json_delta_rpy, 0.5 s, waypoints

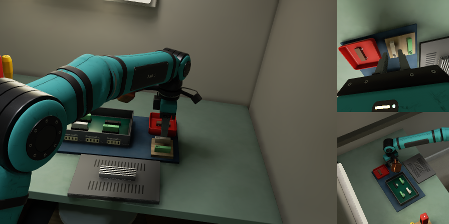R 685 -559 69, 0 0 -100, -97 23 0, 28. Camera -189 -276 653, 83 -27 -49, -24 -96 12

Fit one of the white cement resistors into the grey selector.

{"arm": {"position": {"x": -0.9, "y": 1.1, "z": -34.0}, "rotation": {"roll": 0.0, "pitch": 0.1, "yaw": 0.0}}}
